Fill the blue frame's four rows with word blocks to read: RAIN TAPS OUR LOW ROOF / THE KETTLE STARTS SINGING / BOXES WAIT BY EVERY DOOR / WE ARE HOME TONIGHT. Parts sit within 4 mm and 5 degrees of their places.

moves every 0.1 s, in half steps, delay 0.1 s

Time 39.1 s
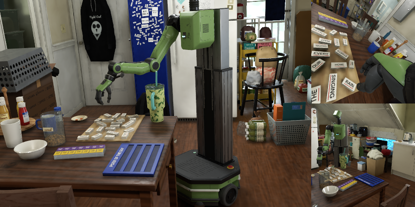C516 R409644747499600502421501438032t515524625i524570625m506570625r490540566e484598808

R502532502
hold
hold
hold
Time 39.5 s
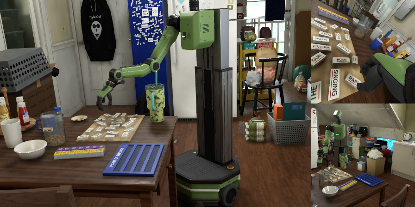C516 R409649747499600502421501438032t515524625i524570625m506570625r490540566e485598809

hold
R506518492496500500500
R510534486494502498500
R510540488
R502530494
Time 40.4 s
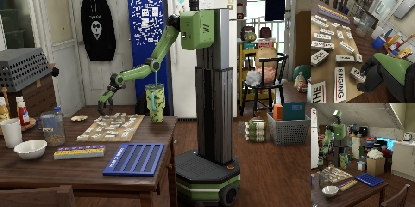C516 R410657745499600499421499439030t515524625i523569625m506569625r490540566e485597807

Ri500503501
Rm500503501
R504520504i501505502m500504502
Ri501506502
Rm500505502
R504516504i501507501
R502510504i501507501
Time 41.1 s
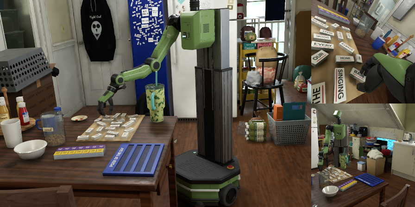C516 R410657745498600498420497439030t515523625i523568625m506569625r490540566e485597807

R502498502i501507501
R502484502i501506501m500504501
R500464502
R500452502i500497500m500499500
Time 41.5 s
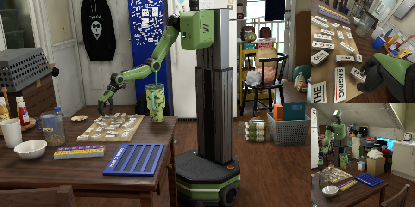C516 R411656745500600499421499439036t515523625i524575626m506573626r490540566e485598808

R496472510504498500500i499496499m500497499
R494502516506498498500i499496499
R494514514506500498500
hold
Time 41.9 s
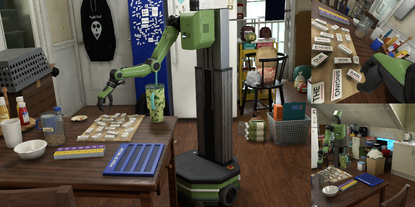C516 R410651747500600502421501439033t515523625i524571625m506571625r490540566e485598808

hold
R500498500
R500500496500498500500
R496508472498494502500
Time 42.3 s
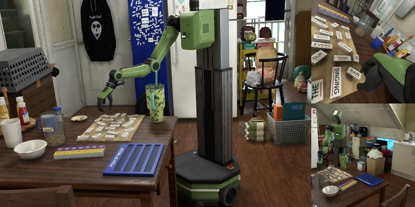C516 R410652748501600503421502439033t515523625i523571625m506571625r490540566e485598809

R496516450498490504500
R498522458498492504500
R500526482
R500526498
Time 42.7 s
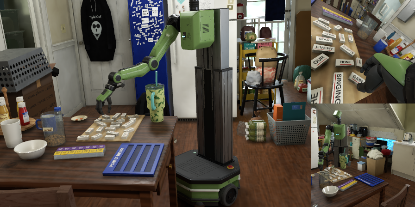C516 R409654741499600502424500435033t515523625i523571625m506571625r490540566e482593804

R500520500500500500500
R500516500
R500510500
R500504500
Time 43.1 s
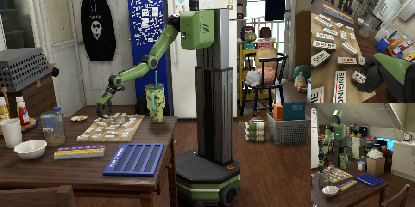C516 R409659741499600502424500435033t515523625i523571625m506571625r490540566e481592802

R500500500
hold
hold
Rt500504500i500496500m500496500
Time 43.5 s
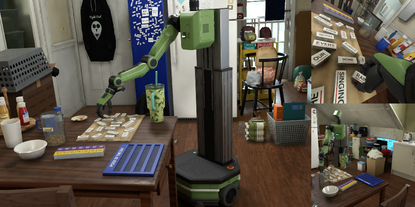C516 R409660741499600502424500435033t515523625i523571625m506571625r490540566e481591802

Rt500505500m500495500
Rt500505500i500495500m500495500
Rt500505500i500495500m500495500
Rt499500500i500495500m500499500
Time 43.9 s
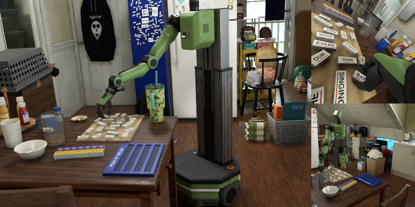C516 R409659741499600502424500435024t515527625i523566625m506566626r490540566e481591802

Rt500505498i500499499m500498499
Rt501511497i500498499m500496498r500500498
Rt502515496i499496499m500494498r500500497
Rt501513497i499494499r500500497
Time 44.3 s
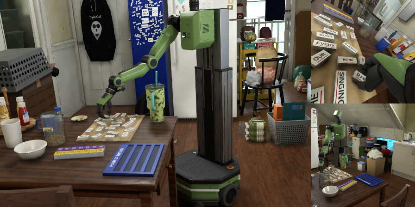C516 R409660741499600502424500435022t515529624i524566625m506566625r490540565e481591802

R500494500i499493498m500493498r500500497
R500488500r500500497
R500478500r500500497
R500470500
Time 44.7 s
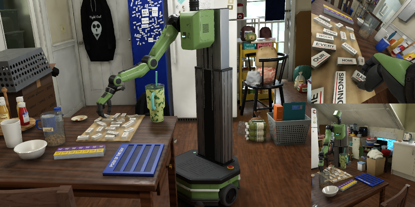C516 R409658741499600502424500435022t515529624i524565625m507565625r490540561e481592803

R500458500r500501497
R500448504
R492434526498508500500
R482426552498518498500r499501498
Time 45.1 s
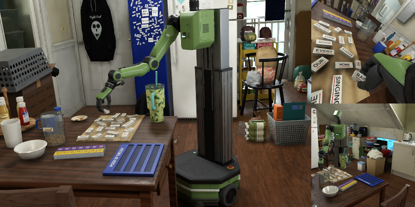C516 R408647742498600501423500436022t515529624i524565625m507565625r490541558e483595805

R480430574498526498500
R484438586496528498500
R494444592496528500500r500502499
R500444594496530502500
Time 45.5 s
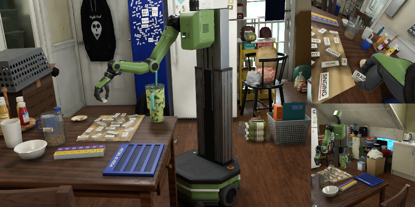C516 R406635756499600499414499450022t515529624i524565625m507565625r489542556e483599813

R508444594496530502500
R516444594498528502500
R524444590498528502500
R532444588496528504500
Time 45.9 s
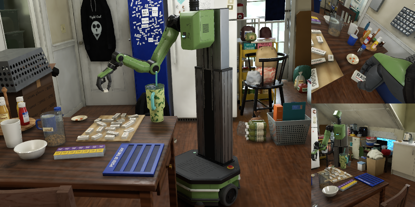C516 R408623775497600497405496468022t515529624i524565625m507565625r490544555e484604826

R542444584496526506500
R548446582496524506500
R556448578496524506500
R562448574496522506500
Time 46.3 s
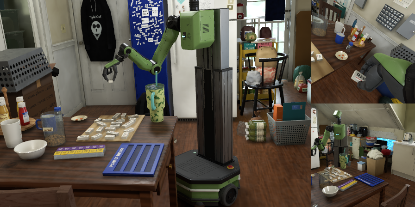C516 R418611794491599494401490489022t515529624i524565625m507565625r490544555e487608845

R568450568496520508500
R570452562496518508500
R562462552496514506500
R548472538498510504500
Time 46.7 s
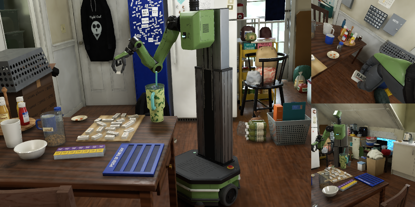C516 R432601807484598492401484501022t515529624i524565625m507565625r490544555e490607859

R528486520
R510496506500502500500
hold
R498500498t502513496
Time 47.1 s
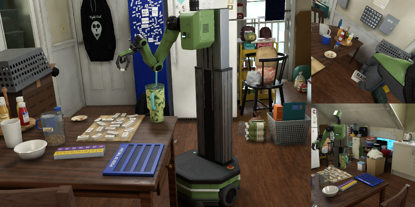C516 R435599810483598492401484504022t515529624i524565625m507565625r490544555e490606862

hold
hold
B498500503
B490500513
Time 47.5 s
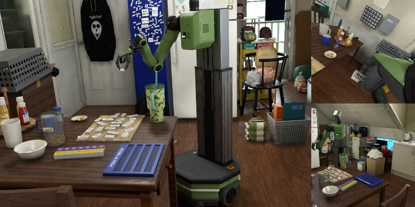C516 R435599809483598492401484504022t516529624i524565625m507565625r490544555e490606862

B479500527
B468499542
R506496502 B459498555
B451497566
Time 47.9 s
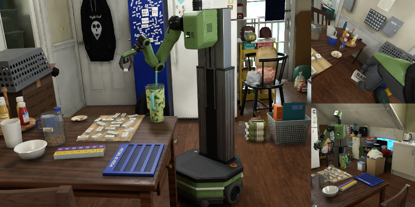C516 R443599804484598491401484496022t516529624i524565625m507565625r490544555e493606861

B445496573
R502498500 B441496577
R502498500 B440496578
B441496577
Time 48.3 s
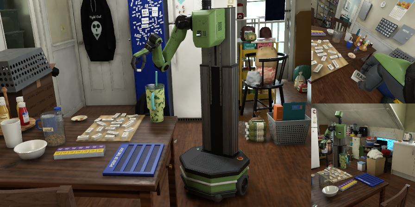C516 R466599794487598488404484475022t516529624i524565625m507565625r490544555e502606860

B443496574
R498502499500500500500 B448496567
B456497557
B465498545
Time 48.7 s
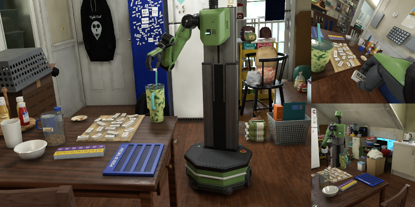C516 R490599789489598485412484456022t516529624i524565625m507565625r490544555e512606861

B476499530
B486499516
R498502499 B498499508
Rt500512497m499493497 B507499512
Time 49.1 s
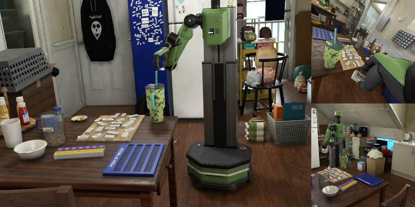C516 R499599789491598484415484449022t516529624i524565625m507565625r490544555e516606862

B516500526
B524500542
R502500494 B531501555
B537502566
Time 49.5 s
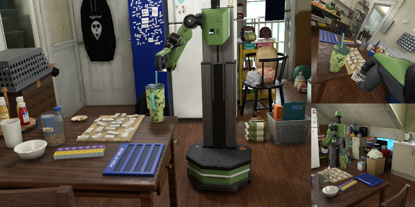C516 R504599771492598483420484442022t516529624i524565625m506565625r490544555e515606846

R501500496 B542502575
B546503579
R503500497 B548503583
B548504585
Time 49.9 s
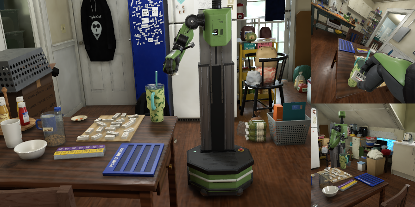C516 R520599738496598482433484428022t516529624i524565625m506565625r490544555e516606819

B547504582
B544504577
B540503568
B534502558
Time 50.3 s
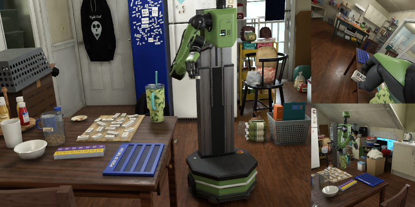C516 R548600703500598482451484415022t516529624i524565625m506565625r490544555e526607781

B528502546
R498498505 B520501534
B512501520
hold
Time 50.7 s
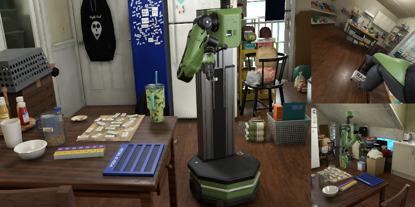C516 R567600687502598482462484409022t516529624i524565625m506565625r490544555e537606757

R498498505
hold
hold
hold
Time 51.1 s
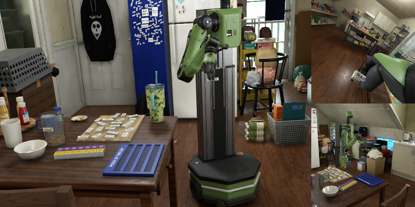C516 R567599688502598482462484409022t516529624i524565625m506565625r490544555e537606757

hold
hold
hold
B502500499
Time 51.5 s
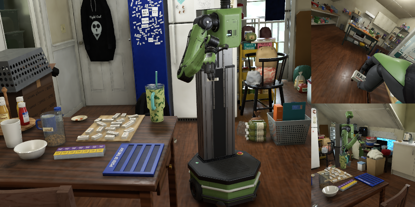C516 R567599687502598482462484409022t516529624i524565625m506565625r490544555e537606757

B508500497
B515500494
B522500490
B528500487
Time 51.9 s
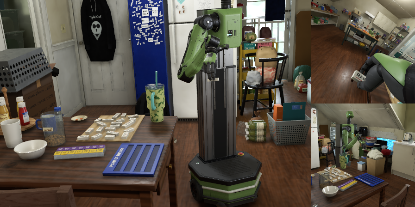C516 R567599684502598481461484409022t516529624i524565625m506565625r490544555e538606755

B535499484
B541499481
B547499480
B553499480
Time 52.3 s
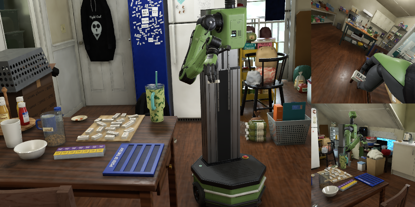C516 R565599672501598481457484411022t516529624i524565625m506565625r490544555e539606745

B558499477
B562498475
B566498474
R498500501 B570498473
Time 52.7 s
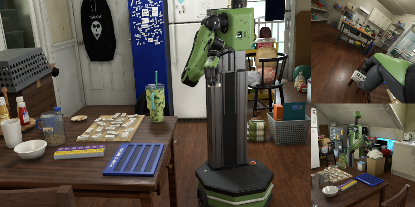C516 R562599651499598482451484414022t516529624i524565625m506565625r490544555e541606727

B572498473
B574498471
B576498471
R498500501500500500500 B578497470
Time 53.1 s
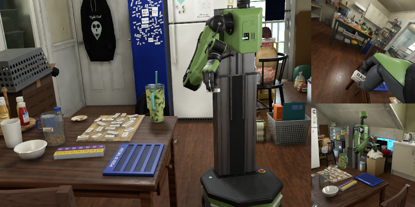C516 R557599627498598482445484418022t516529624i524565625m506565625r490544555e542606704

B578497470
B578498471
B577498473
B575498471
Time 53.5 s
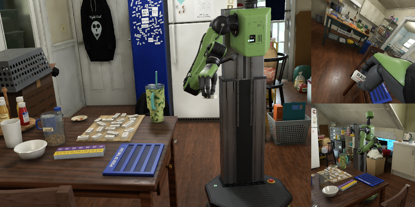C516 R549599600496598482438484423022t516529624i524565625m506565625r490544555e540606679

B573498472
B570498474
B567498474
B563498476
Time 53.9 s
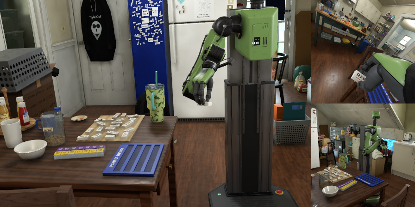C516 R539600577495598482432484429022t516529624i524565625m506565625r490544555e537606656

Rt499513497m500494498 B559498478
R501498501 B554499480
B549499483
B543499485
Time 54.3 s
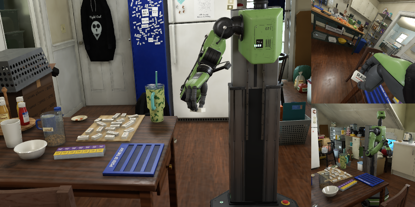C516 R531599559494598483427484433022t514529624i523565625m506565625r490544555e533606637

B537499485
B531499489
B524499492
B517499495
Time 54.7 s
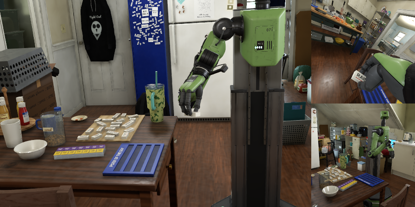C516 R524599547493598483425484436022t514529624i523565625m506565625r490544555e530606623

B510500497
Rt502513496
hold
hold
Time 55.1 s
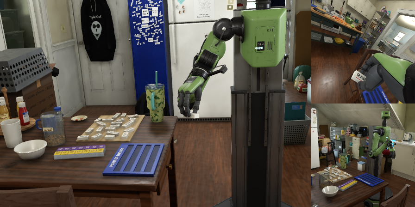C516 R524599545493598483425484436022t515529624i524565625m506565625r490544555e529606621

R500500500
hold
hold
hold
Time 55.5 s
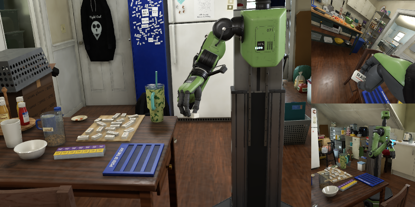C516 R523599545493598483424484437022t515529624i524565625m506565625r490544555e529606621

R479514497503508500500
R454530491507516498500
R429546490510526498500
R415552493510530498500
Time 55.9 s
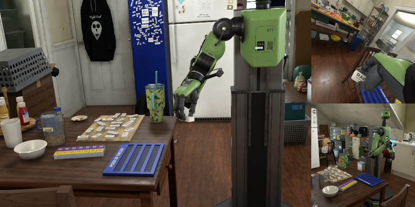C516 R518603544493599487420486442022t515529624i524565625m506565625r490544555e527605622

R405554501510532501500
R403552507510532501500
R403550512509532502500
R403548518506532503500
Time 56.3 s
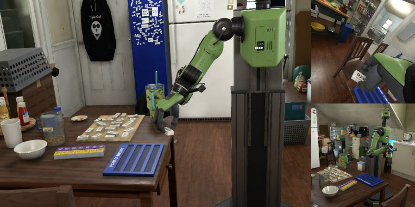C516 R496616545491600497408490463022t515529624i524565625m506565625r490544555e519600624

R402546525504532504500
R402544531504532504500
R404542535503530505500
R406540539503530505500
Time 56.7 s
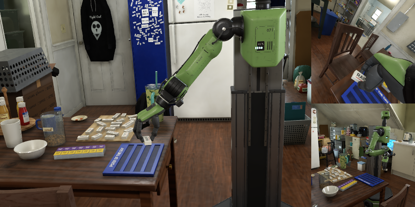C516 R478625550489599502402489482022t515529624i524565625m506565625r490544555e515597626

R409540544503528505500
R411540549502528507500
R415544553500526506500
R421546555500524506500
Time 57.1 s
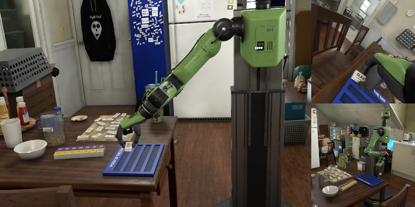C516 R460633559486599506401486502022t515529624i524565625m506565625r490544555e511593627

R440546546500518503500
R459542533499512501500
R478534521497506500500
R492526512
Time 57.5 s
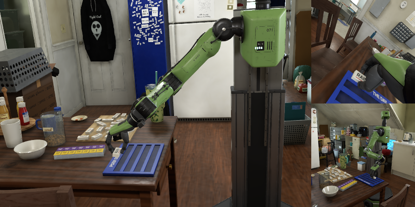C516 R448644567486599507402485514022t515529624i524565625m506565625r490544555e509591629

R499514504499500499500
hold
hold
hold
hold
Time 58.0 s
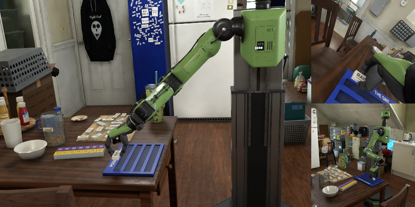C516 R448645568486599507402485514022t515529624i524565625m506565625r490544555e510592629

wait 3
R500512500499500499500
R500526500497500497500
R500534500496500496500
R500530500
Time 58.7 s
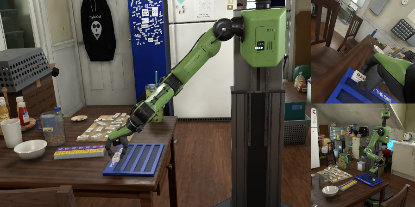C516 R447650568488599505402487514022t515529624i524565625m506565625r490544555e511593628

R499524501497500497500
R500516500
R500508500
hold
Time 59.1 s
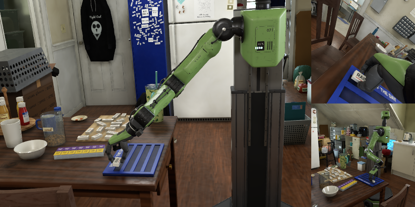C516 R447653568489599504402489514022t515529624i524565625m506565625r490544555e511594628

hold
R500510503500502497500
R500520503
R499522501501502496500
R499516499500500497500
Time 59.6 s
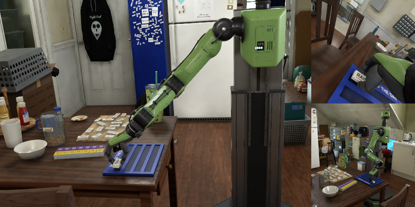C516 R447655568490599504402490515022t515529624i524565625m506565625r490544555e512594627

R500510500t502512497m500493497
R501506501
hold
R501502499500500500500
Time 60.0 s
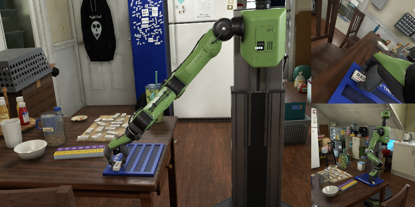C516 R447658568492600504402491515022t516528624i524565625m506565625r490544555e513595626

hold
R503500497
R503500497500500500500
hold
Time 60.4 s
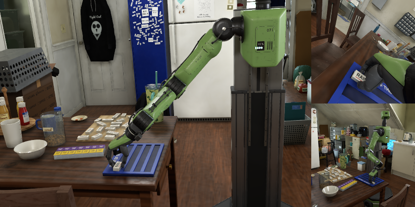C516 R447658568492600503401492515022t516528624i524565625m506565625r490544555e513595625

R500502497
R501502496500500500500
hold
hold
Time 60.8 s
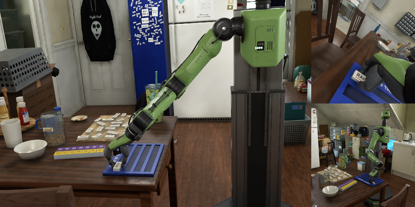C516 R448658567493600503401492515022t516529624i524565625m506565625r490544555e513595625

hold
R500500500
hold
hold
